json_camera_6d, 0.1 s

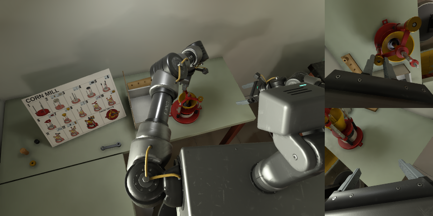R 434 -72 1198, -58 15 80, 44 -77 46, 108. L 121 -119 1174, -2 50 87, -30 83 -48, 25. Base. Camera 1128, 2 -50 -87
{"right": {"position": [0.434, -0.072, 1.198], "rotation": [-0.692, -0.614, -0.380, 0.436, -0.774, 0.459], "gripper": 0.108}, "left": {"position": [0.121, -0.119, 1.174], "rotation": [0.954, 0.269, -0.132, -0.299, 0.825, -0.479], "gripper": 0.025}, "base": [0.000, 0.000, 0.000]}

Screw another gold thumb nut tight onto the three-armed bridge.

{"right": {"position": [0.434, -0.072, 1.197], "rotation": [-0.692, -0.614, -0.380, 0.436, -0.775, 0.458], "gripper": 0.108}, "left": {"position": [0.120, -0.118, 1.173], "rotation": [0.954, 0.269, -0.132, -0.299, 0.825, -0.480], "gripper": 0.040}, "base": [0.000, 0.000, 0.000]}
